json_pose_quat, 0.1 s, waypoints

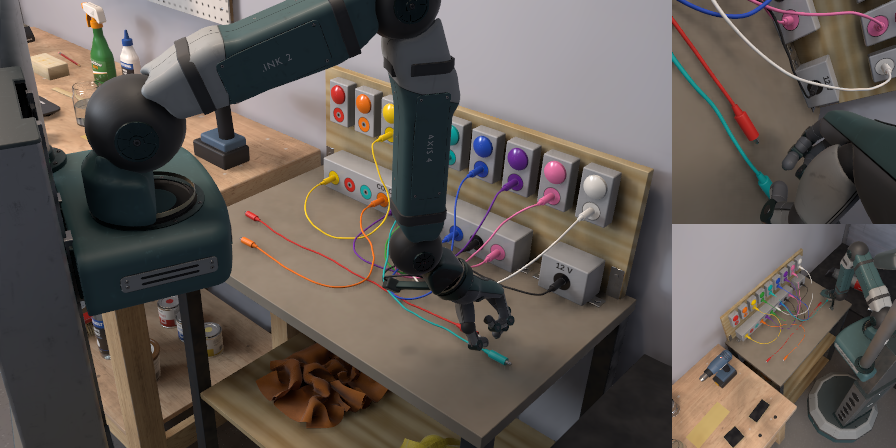R 540 -97 885, 14 -40 -91, 95 32 0, 8, tips 17 31 106, 18 63 108, 7 44 74. Base. Camera -62 -852 1656, 35 79 -51, 91 -41 -1
{"arm": {"position": [0.540, -0.097, 0.885], "rotation": [0.176, 0.568, 0.794, -0.126], "gripper": 0.008, "thumb": [0.017, 0.031, 0.106], "index": [0.018, 0.063, 0.108], "middle": [0.007, 0.044, 0.074]}, "base": [0.000, 0.000, 0.000]}

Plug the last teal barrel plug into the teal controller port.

{"arm": {"position": [0.540, -0.095, 0.858], "rotation": [0.174, 0.567, 0.795, -0.127], "middle": [0.007, 0.043, 0.073]}, "base": [0.000, 0.000, -0.001]}
